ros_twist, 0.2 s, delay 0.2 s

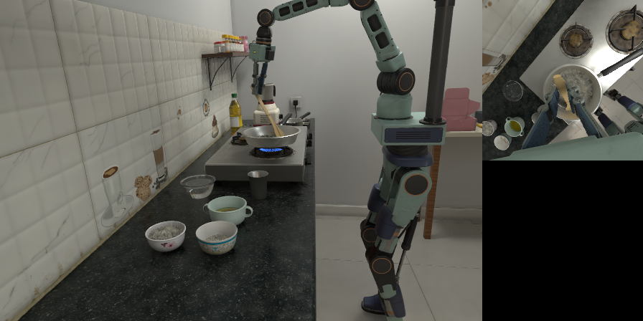R 583 64 365, 18 -6 -98, -52 -85 -4, 20. Base. Camera 333 1489 501, 22 -93 -29, -97 -21 -6

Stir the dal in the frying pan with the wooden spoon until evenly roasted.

twist: {linear: {x: 0.003, y: -0.135, z: 0.035}, angular: {x: -0.50, y: -0.05, z: -0.14}}
gripper: {position: 0.000}
cmd_vel: {linear: {x: 0.000, y: 0.000}, angular: {z: 0.00}}
